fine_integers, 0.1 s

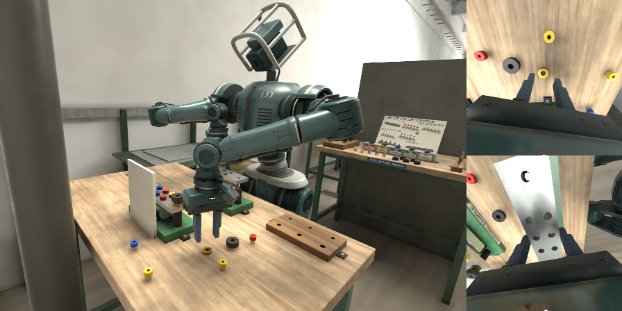R 269 -2 122, 0 16 -99, -100 0 0, 58. L 502 213 54, 0 0 -100, 97 -26 0, 38. Base. Camera 854 651 402, -68 -69 -25, -72 69 5
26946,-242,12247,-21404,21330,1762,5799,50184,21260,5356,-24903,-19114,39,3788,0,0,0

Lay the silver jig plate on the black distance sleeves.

26861,-277,12235,-21403,21261,1787,4795,50140,21239,5396,-24905,-19114,34,3789,-21,-7,1
